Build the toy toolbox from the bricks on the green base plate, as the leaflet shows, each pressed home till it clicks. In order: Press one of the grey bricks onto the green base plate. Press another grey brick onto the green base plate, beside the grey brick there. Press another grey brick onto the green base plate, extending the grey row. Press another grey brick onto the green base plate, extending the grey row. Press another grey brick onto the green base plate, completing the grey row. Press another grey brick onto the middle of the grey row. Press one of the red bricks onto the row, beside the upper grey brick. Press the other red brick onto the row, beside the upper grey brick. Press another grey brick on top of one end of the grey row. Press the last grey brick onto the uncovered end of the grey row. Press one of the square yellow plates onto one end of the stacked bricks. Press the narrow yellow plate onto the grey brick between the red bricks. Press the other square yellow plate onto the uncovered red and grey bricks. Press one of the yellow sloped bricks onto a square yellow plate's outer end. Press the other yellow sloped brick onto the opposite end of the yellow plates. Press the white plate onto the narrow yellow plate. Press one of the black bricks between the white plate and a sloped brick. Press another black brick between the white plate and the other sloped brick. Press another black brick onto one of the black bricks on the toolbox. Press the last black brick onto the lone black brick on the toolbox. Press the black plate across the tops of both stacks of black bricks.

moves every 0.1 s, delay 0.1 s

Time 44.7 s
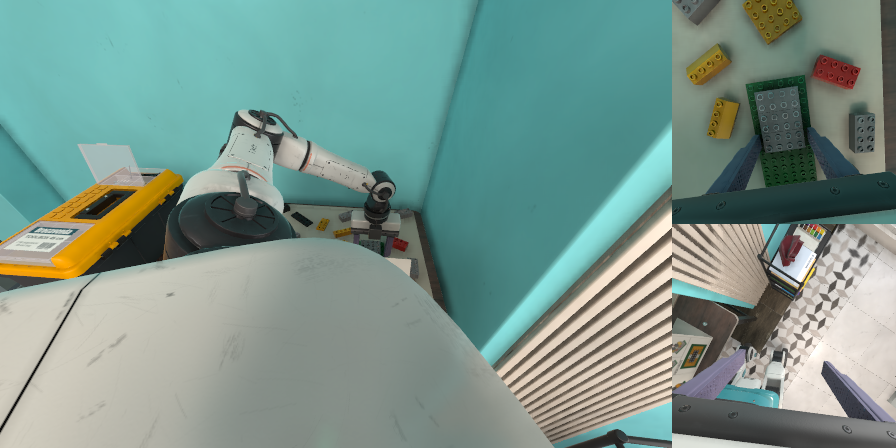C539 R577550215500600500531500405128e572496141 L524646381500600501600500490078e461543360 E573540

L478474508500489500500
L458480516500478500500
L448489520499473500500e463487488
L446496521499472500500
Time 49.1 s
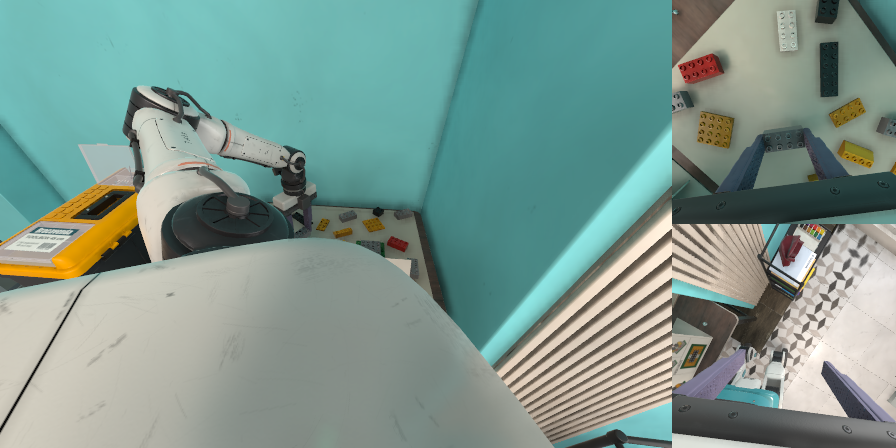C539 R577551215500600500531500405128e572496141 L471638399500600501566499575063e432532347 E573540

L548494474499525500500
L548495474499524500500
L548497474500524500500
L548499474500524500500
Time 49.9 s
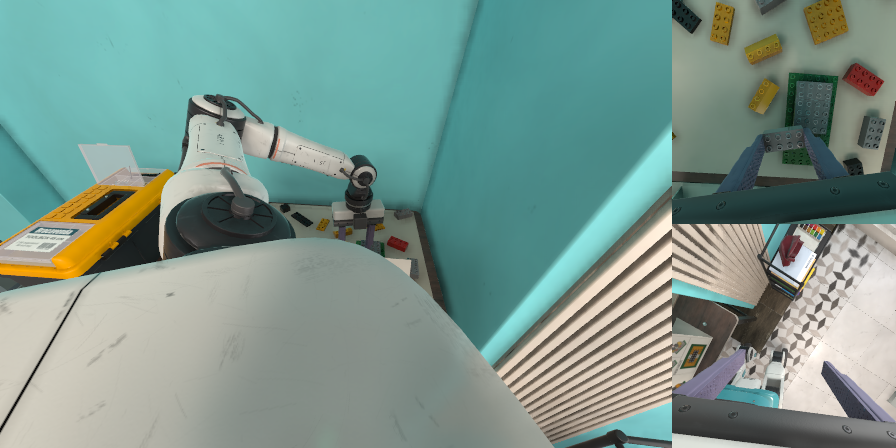C539 R577551215500600500531500405128e572496141 L517637375500600500600500503063e451538357 E573540

L526517486500513500500
L508519496500504499500
L500513500
L499504500500500500500
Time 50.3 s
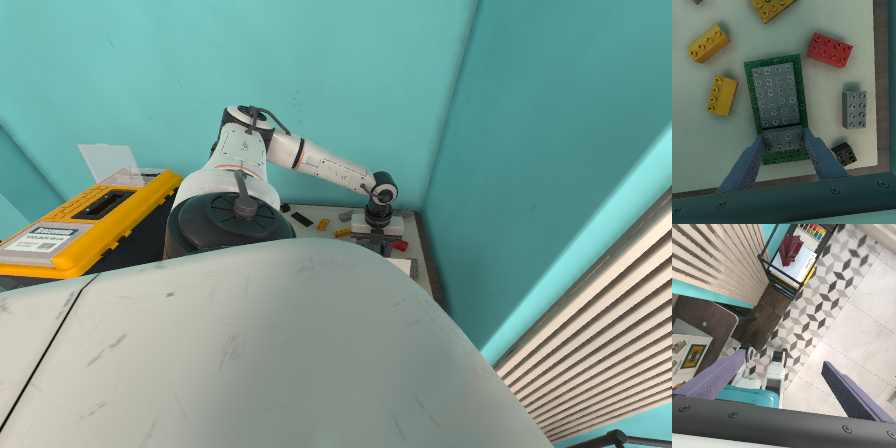C540 R577551215500600500531500405128e572496141 L524644371501600500600499491063e458541359 E573540

hold
hold
L500500501
hold
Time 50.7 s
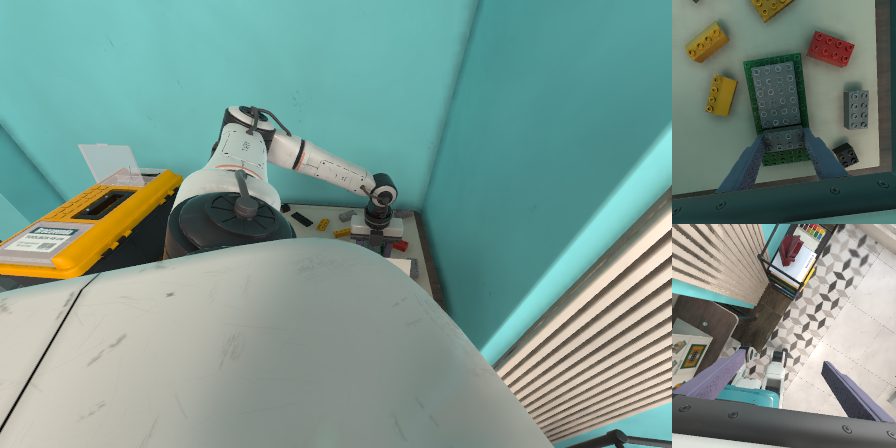C539 R577551215500600500531500405128e572496141 L524644372500600500600500491063e458542360 E573540

L500501501
L500503503501500500500
L500505503
L500505502
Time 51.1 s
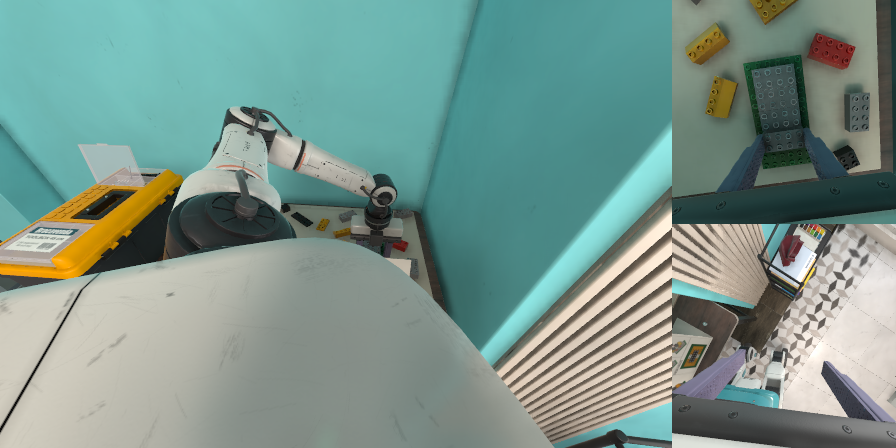C539 R577551215500600500531500405128e572496141 L524645372500600501600500491063e459542360 E573540

L500506500
L499507500
L499510499
L499515499
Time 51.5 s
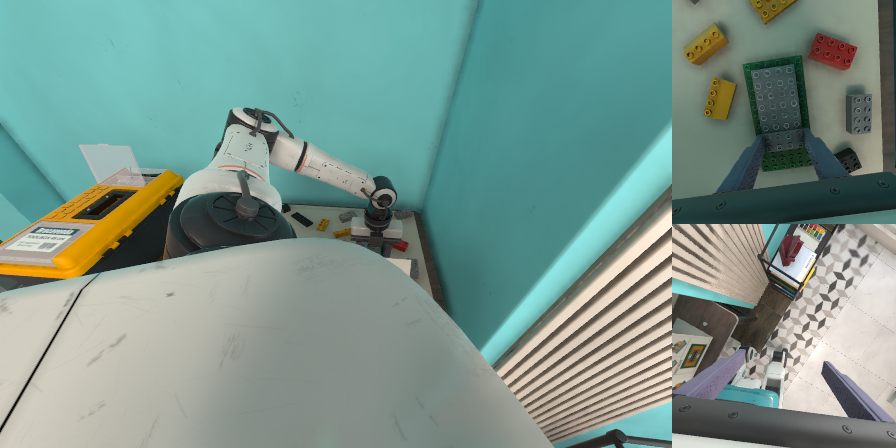C539 R577551215500600500531500405128e573496142 L524646373500600501600500491063e460542360 E573540

L499517499
hold
hold
L499509499
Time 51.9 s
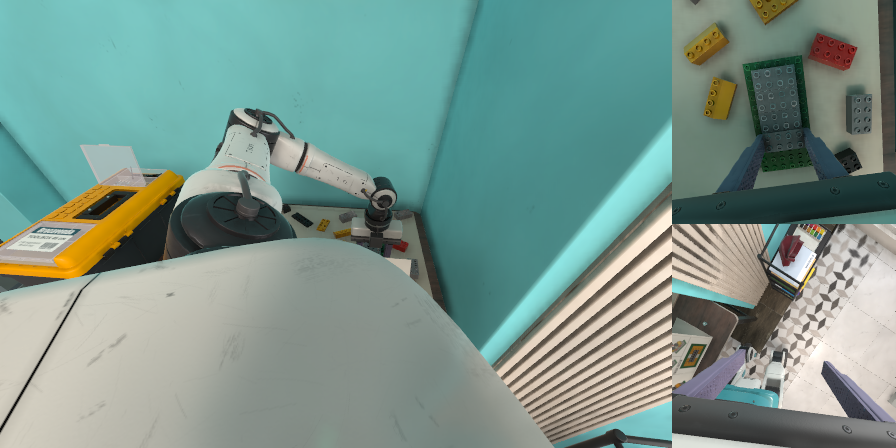C539 R577551215500600501531501405128e573496142 L524646374500600501600500491063e460543361 E573540

L499502499
L499499499
L500497500
hold
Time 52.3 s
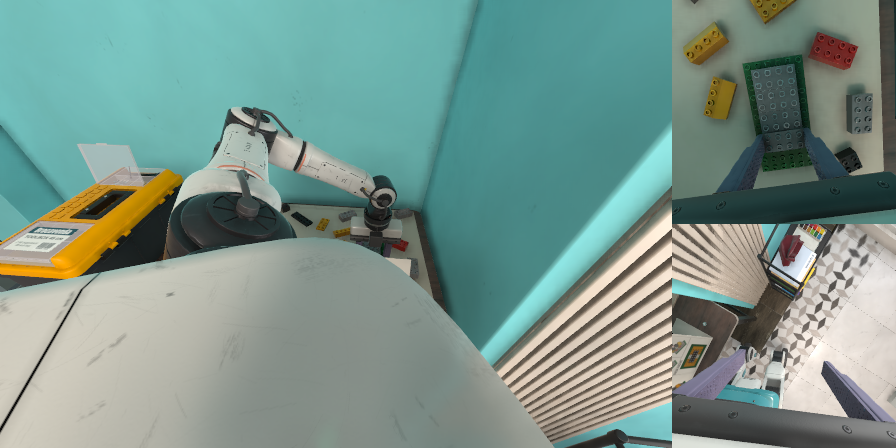C540 R577550215500600500531500405128e572496141 L524645373500600501600500491063e459542360 E573540

L500498500
hold
hold
hold
hold
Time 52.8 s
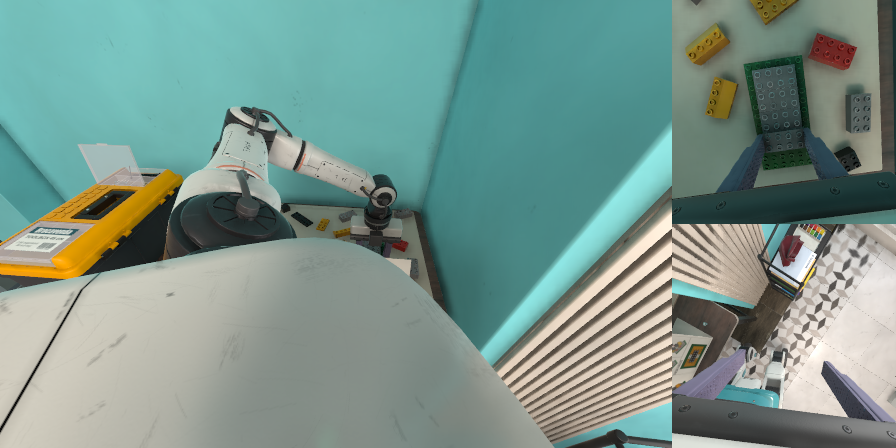C539 R577551215500600500531500405128e572496141 L524645373500600501600500491063e459542360 E573540

L500502500501500500500
L500503500
L500503500501500500500
L500503500
L500505500
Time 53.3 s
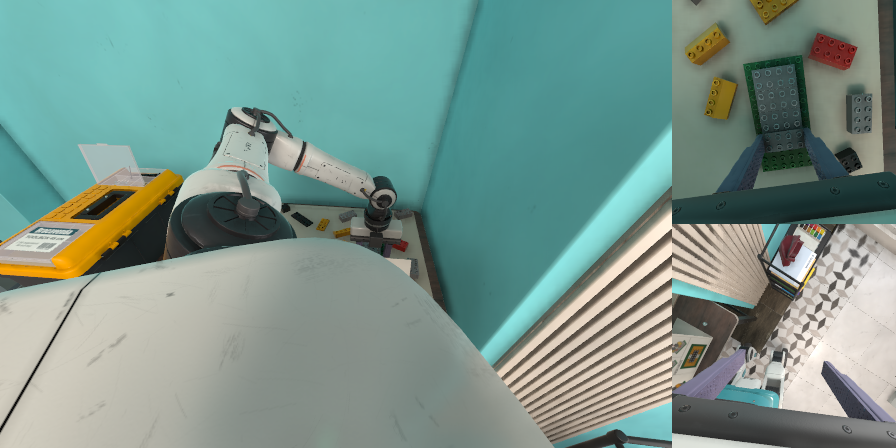C539 R577551215500600500531500405128e572496141 L524646373500600502600500491063e459542360 E573540

L500508500
L500512499
L500515499
L500514499
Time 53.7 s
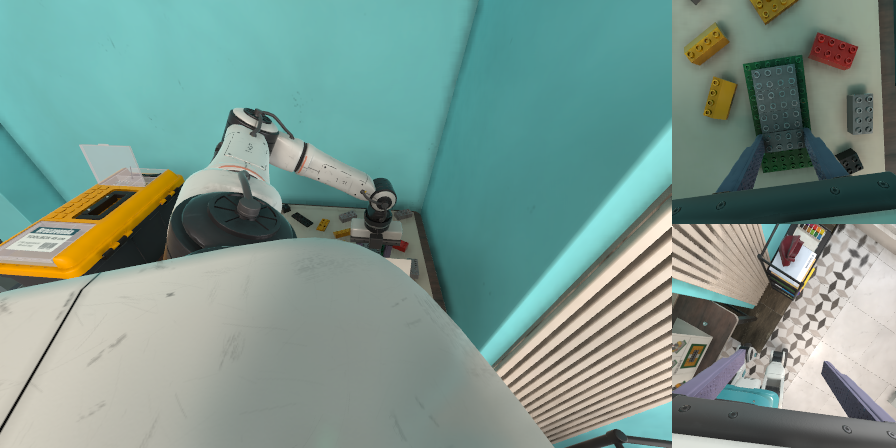C539 R577551215500600500531500405128e573496142 L524647373500600503600500491063e460543360 E573540

hold
hold
L500507500500500500510
L500502500500500500515
L500501500
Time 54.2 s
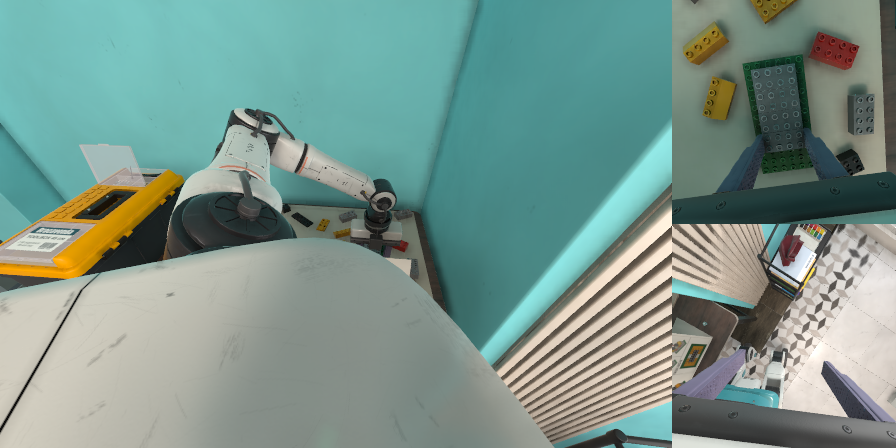C539 R577551215500600500531500405128e573496141 L524647373500600502600500491063e459542360 E573540

hold
hold
L500498500
L500486500
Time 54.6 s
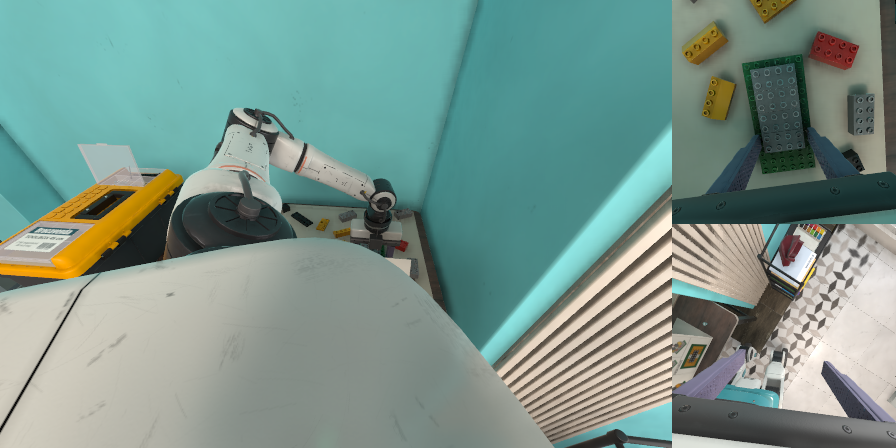C539 R577550215500600500531500405128e572496141 L524647373500600502600500491078e459542360 E573540

L496475500500499500500
L479475501500493500500
L460482501499487500500e461484488
L448489501499484500500e456483482
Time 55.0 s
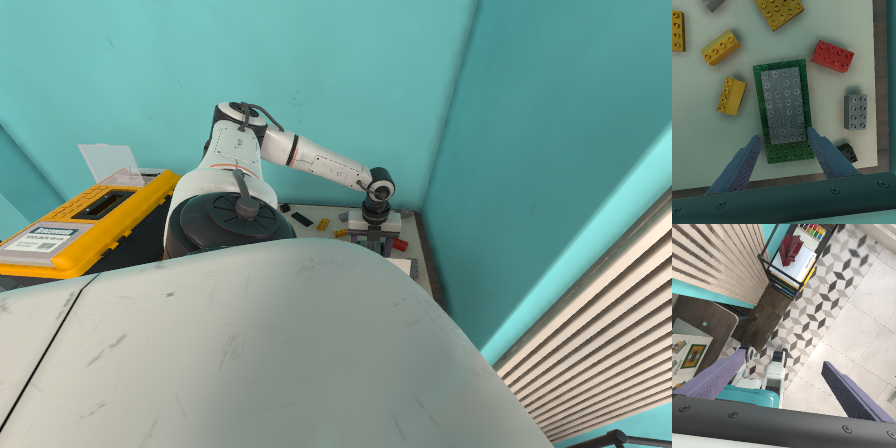C539 R577551215500600500531500405128e572496141 L520638373500600503600500496078e453539358 E573540

L445494501499482500500e458482479
L445497501499482500500e462483477
L445499501500482500500e465484475
L445500501500482500500e469484474
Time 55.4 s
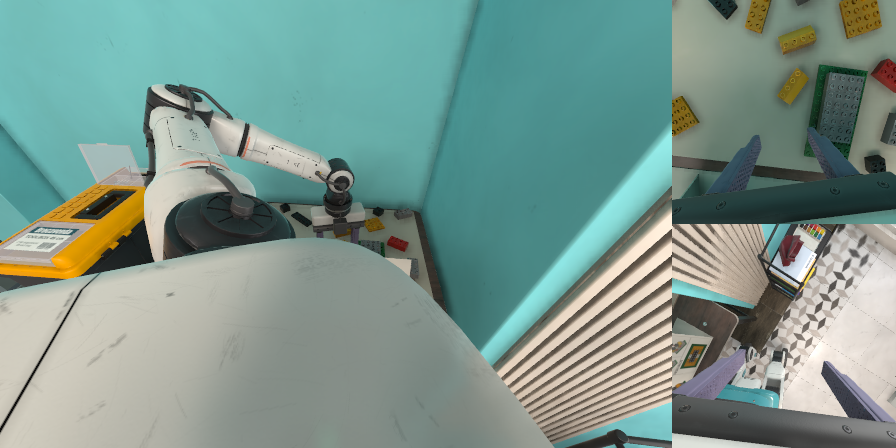C539 R577550215500600500531500405128e572496141 L493635373500600502597500525078e431529345 E573540

L444501501499483500500e473486474
L444502501499483500500e475488473
L445502501499482500500e478490474
L445503501500482501500e481492475
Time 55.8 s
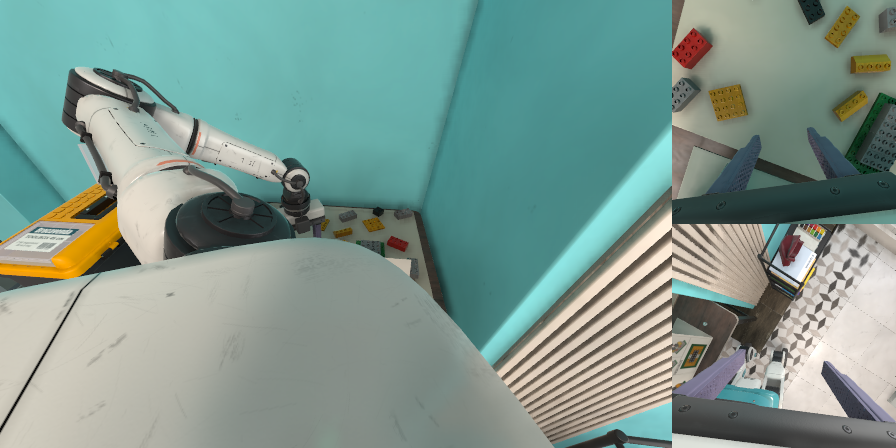C539 R577550215500600500531500405128e572496141 L468635373500600501586499551078e419523333 E573540

L445504502500483501500e483495476
L445505502499483500500e485498478
L446506502500482500500e486500479
L446508501500482500500e491498485
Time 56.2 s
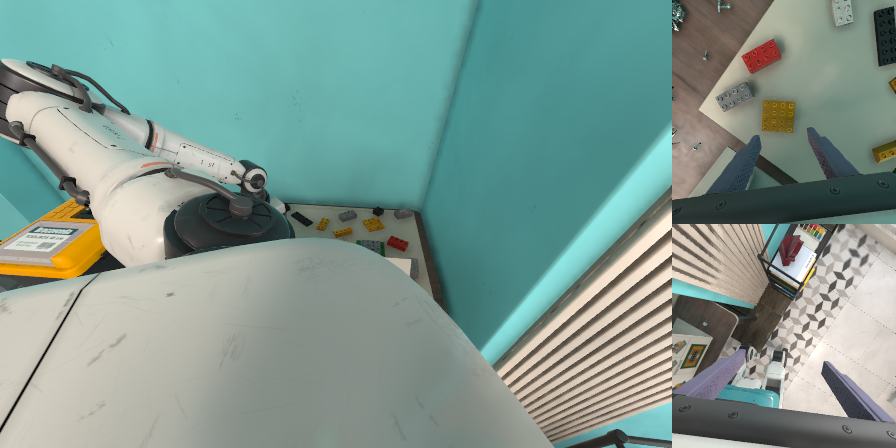C539 R577550215500600500531500405128e572496141 L446637373500600500571500570078e413522324 E573540

L448510501499483500500e499493495
L460509501500487501500e503494502
L475507501500492501500e501499501
L488504500e500502501
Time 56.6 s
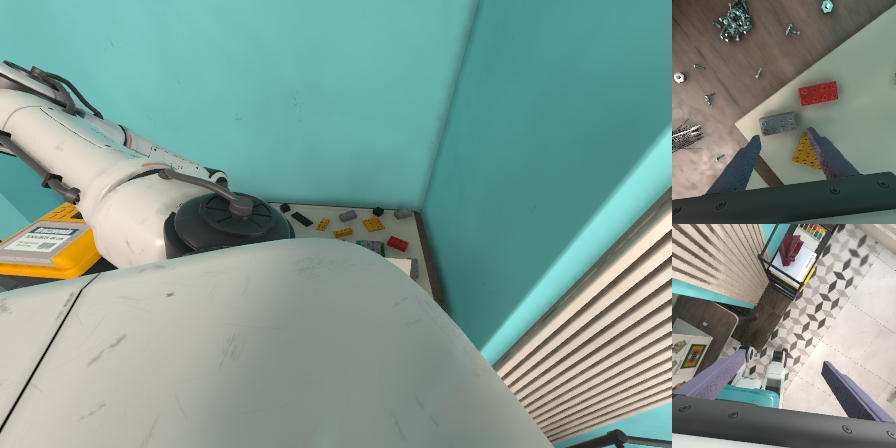C540 R577550215500600500531500405128e572496141 L424641373500600500551500586078e412521321 E573540

L497502500500499500500e501499501
Le501499501
hold
L500501500
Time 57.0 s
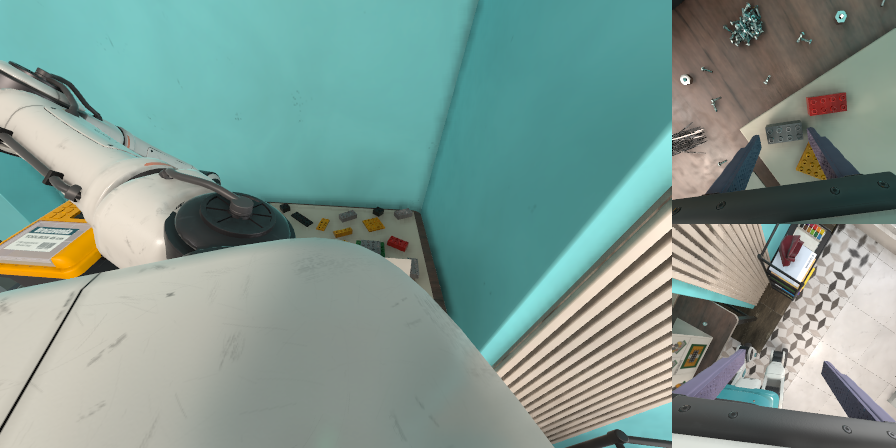C539 R577550215500600500531500405128e572496141 L422642373500600500549500587078e412521321 E573540

L499506502
L498512503
L499513502
L500511501500500500460
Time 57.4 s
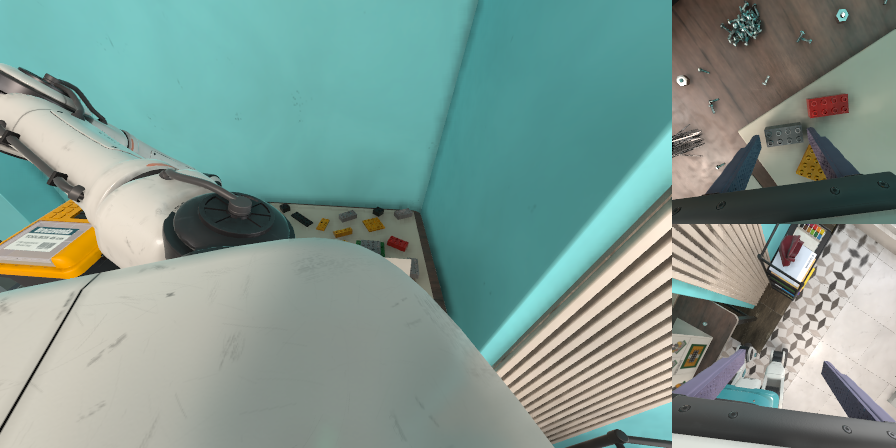C539 R577550215500600500531500405128e572496141 L421645374500600500549500587078e412524323 E573540

L500507500500500500460
L500504500500500501460
hold
L500500499500500500500
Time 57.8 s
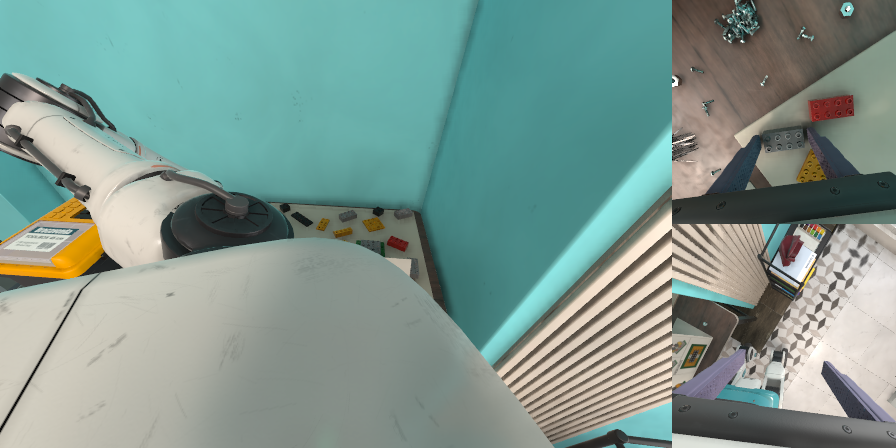C539 R577550215500600500531500405128e572496141 L421648374500600500549500587072e413525324 E573540

L500500500501500500460
L500500500501500500490
L500500500500500500490
L500500500500500500490
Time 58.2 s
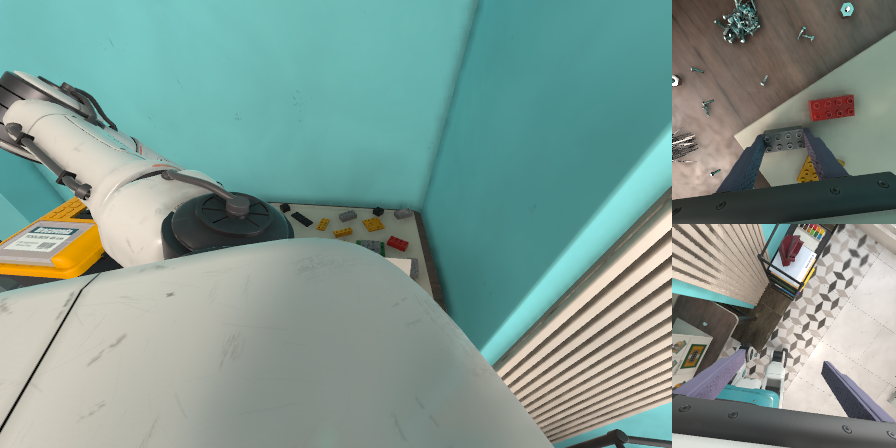C539 R577550215500600500531500405128e572496141 L421648374500600500549500587063e413525324 E573540

hold
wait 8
L502487500
L507475500500502500500e498486491
L526477497499509500500
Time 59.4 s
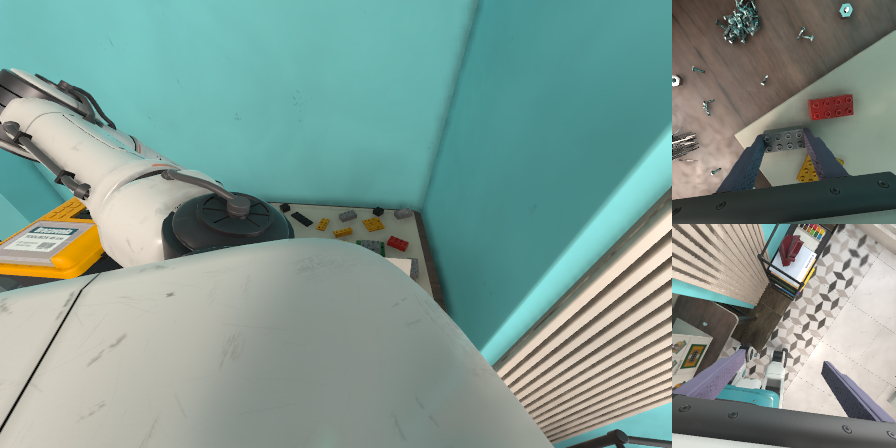C540 R577550215500600500531500405128e572496141 L422644374499600501549500587063e412521322 E573540

L546484494499515499500
L555490494500518500500e512487512
L556492494500519500500e513493515
L556494493499518499500e514497517
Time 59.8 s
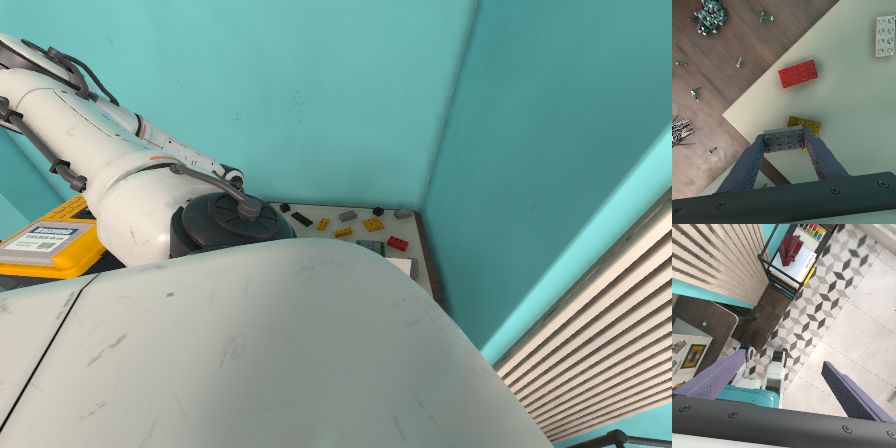C540 R577550215500600500531500405128e572496141 L439638372499600500565500576063e416516325 E573540

L556495493499518499500e515501519
L556496493500518499500e517504521
L556497493500518500500e517509522
L557498494500518500500e519514524
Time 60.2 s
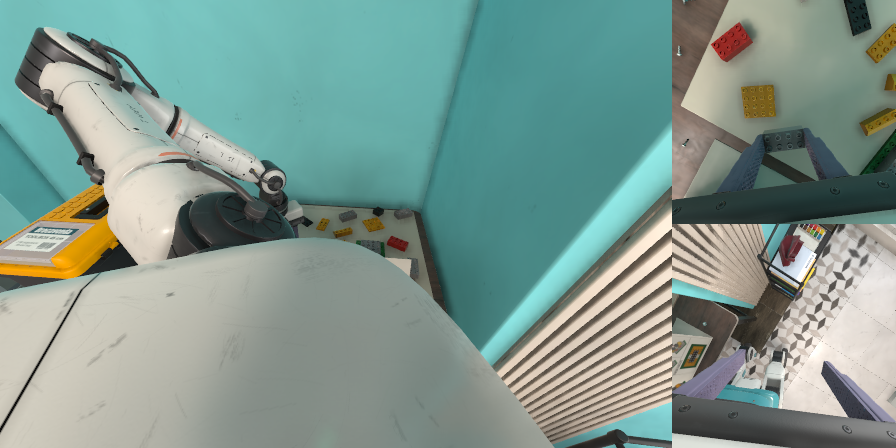C539 R577550215500600500531500405128e572496141 L467635369500600500586500551063e425517337 E573540

L557499494500518499500e522516525
L556500494500518499500e525518525
L556501493500518500500e528522525
L556502493500518500500e531525524
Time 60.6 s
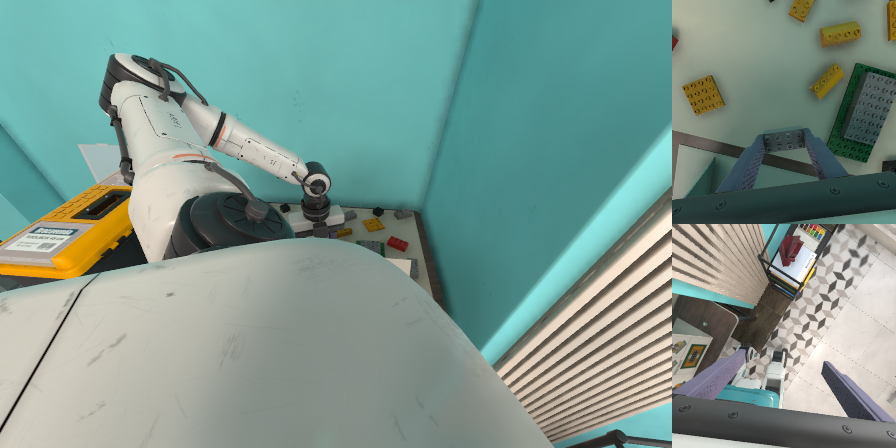C539 R577551215500600500531500405128e572496141 L493635367500600500597500525063e436526349 E573540

L556504494500518499500
L556507494500518499500
L551511494501517499500
L531517496501510499500
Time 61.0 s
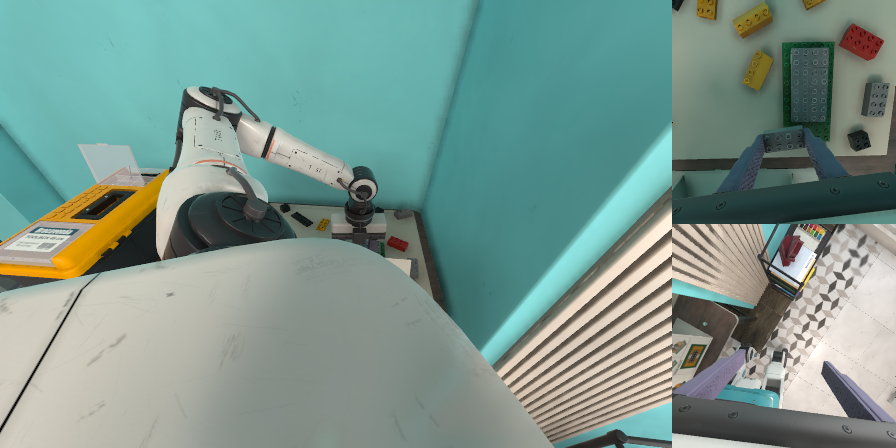C539 R577551215500600500531500405128e572496141 L515637365500600499600500500063e449535356 E573540

L510519499
L500512500500501499500
L499504500
hold
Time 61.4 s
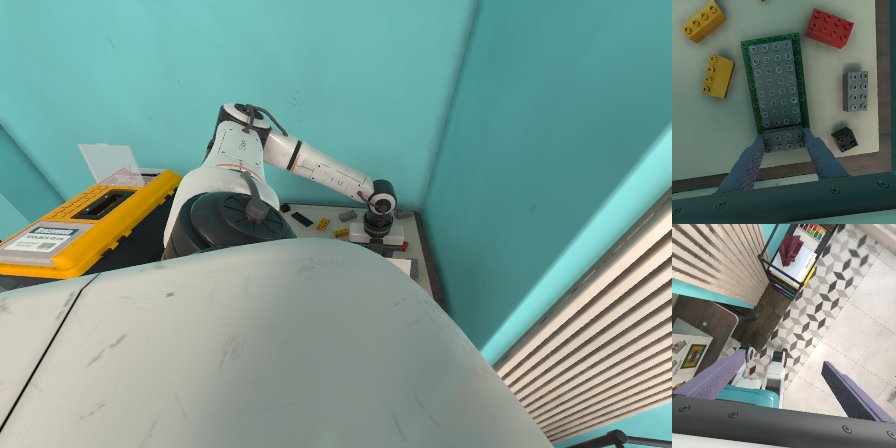C540 R577551215500600500531500405128e572496141 L523644364500600500600500491063e457541359 E573540

hold
L500502502
L501505504500500501500
L501506502
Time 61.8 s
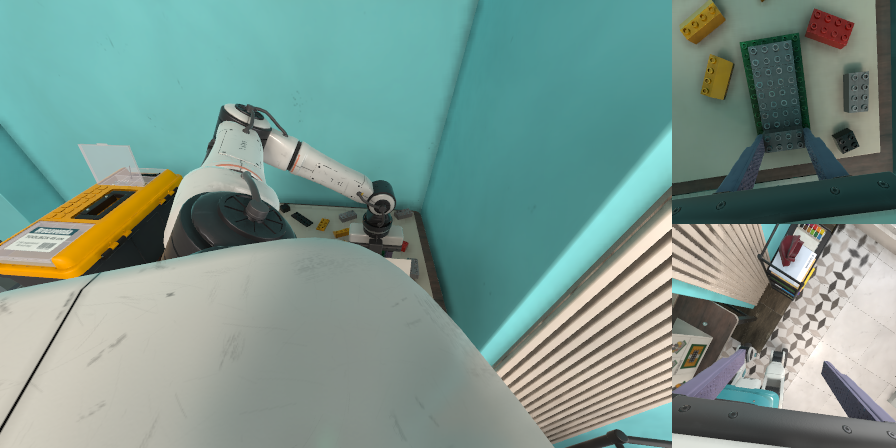C539 R577551215500600500531500405128e572496141 L523645365500600500600500490063e457541359 E573540

L500505500
L500506500
L500507500
L499511500500500500500
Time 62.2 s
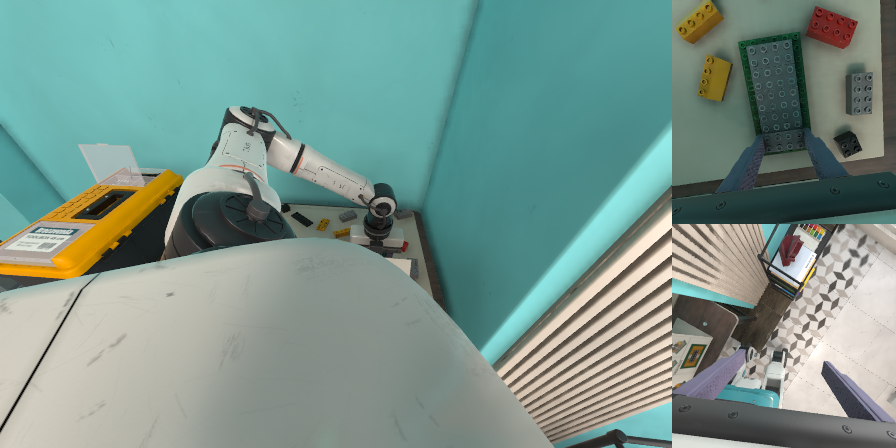C539 R577551215500600500531500405128e573496141 L523646365500600500600500491063e458542360 E573540

L499514500
L499513499
hold
hold
L499506500500500500510
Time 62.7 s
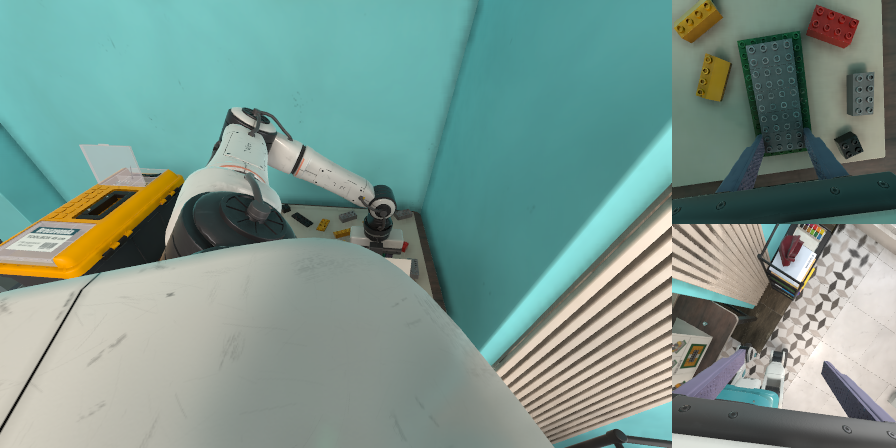C539 R577551215500600500531500405128e573496142 L523647365500600500600500491063e459542360 E573540

L499501500500500500515
L499500500
hold
hold
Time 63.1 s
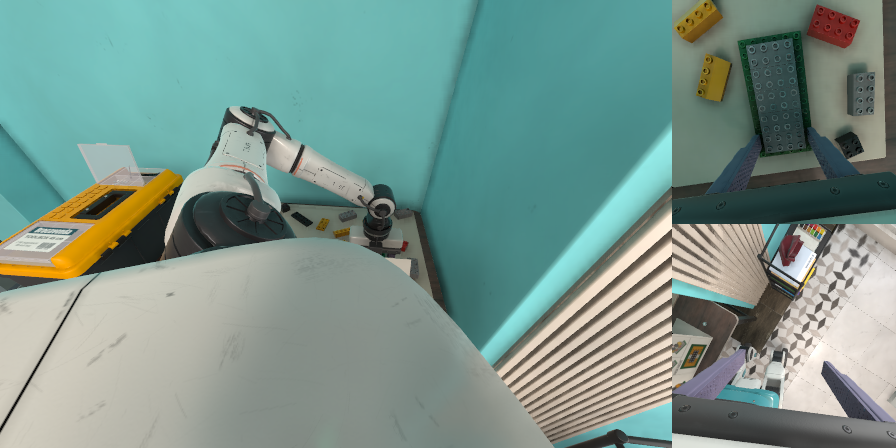C539 R577550215500600500531500405128e572496141 L523647365500600500600500491078e458542359 E573540

L501498501
L503489504501501500500
L507479511503504500513
L517479527508509498500
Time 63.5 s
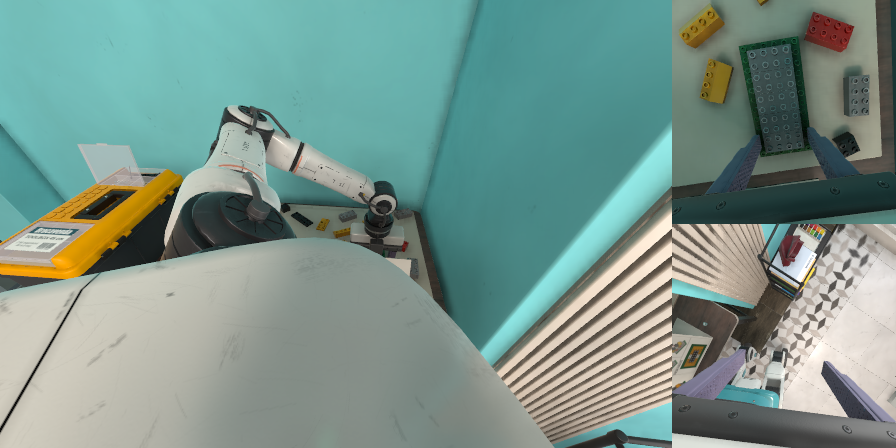C539 R577550215500600500531500405128e572496141 L524642367500600503599500488091e457541359 E573540

L526483544513514497500
L530487551515516496500
L532490552515517495500
L532492552514517494500
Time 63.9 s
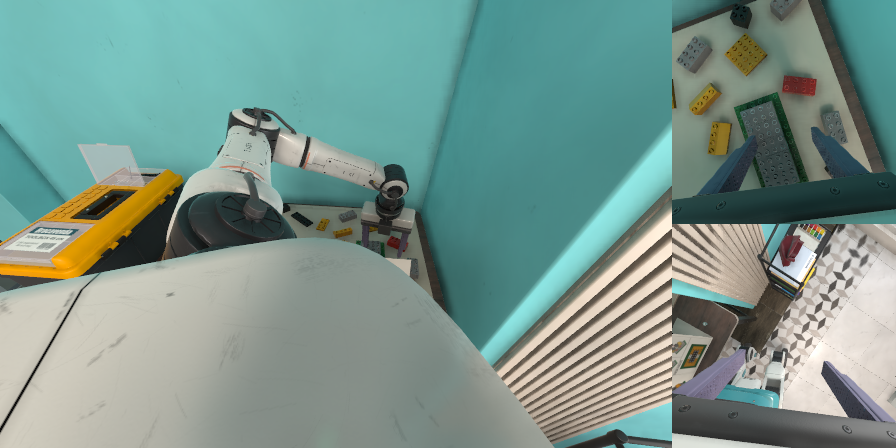C539 R577551215500600500531500405128e572496141 L537636388508597522594500465091e462543360 E573540

L532494553514517493500
L532496553514517492500
L532497552514516491500
L532499552513516490500
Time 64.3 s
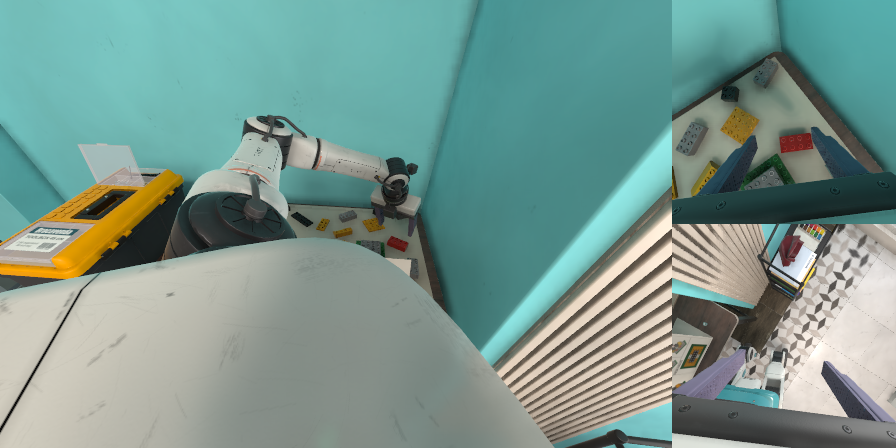C539 R577551215500600500531500405128e572496141 L550634412526589537582500443091e467547361 E573540

L531502550512516490500
L526506543510514491500
L521507535507512492500e522514499
L519507532507510492500
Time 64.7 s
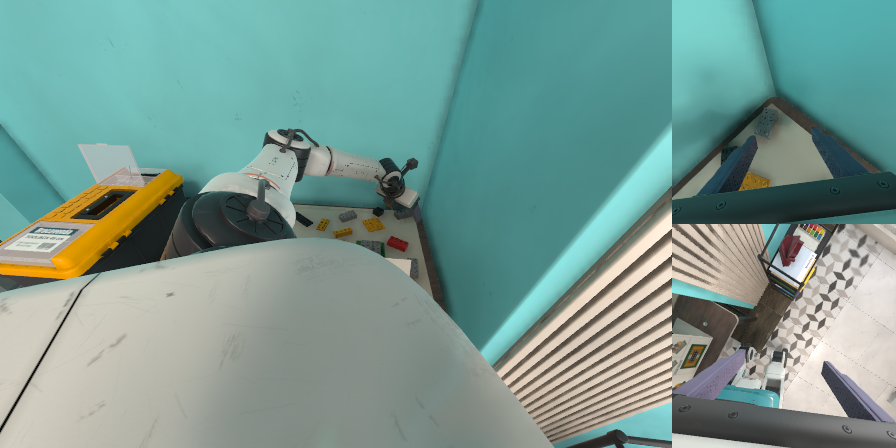C540 R577550215500600500531500405128e572496141 L561636431545579541567499426091e476553361 E573540

L516507527506508493500
L511511520505506495500
L506509512503504497500
hold
